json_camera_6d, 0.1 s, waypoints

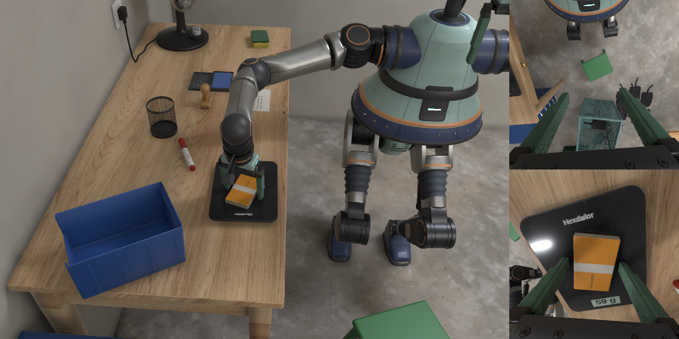R -27 51 1137, 5 60 79, -93 -27 26, 80. L 485 -226 907, -1 73 68, 100 5 -4, 80. Camera 843, 1 -73 -68
{"right": {"position": [-0.027, 0.051, 1.137], "rotation": [-0.371, 0.750, -0.547, -0.927, -0.267, 0.263], "gripper": 0.080}, "left": {"position": [0.485, -0.226, 0.907], "rotation": [0.066, -0.678, 0.732, 0.998, 0.055, -0.040], "gripper": 0.080}}

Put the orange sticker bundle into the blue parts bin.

{"right": {"position": [-0.027, 0.042, 1.128], "rotation": [-0.366, 0.749, -0.552, -0.929, -0.258, 0.265], "gripper": 0.080}, "left": {"position": [0.485, -0.226, 0.907], "rotation": [0.066, -0.678, 0.732, 0.998, 0.055, -0.040], "gripper": 0.080}}
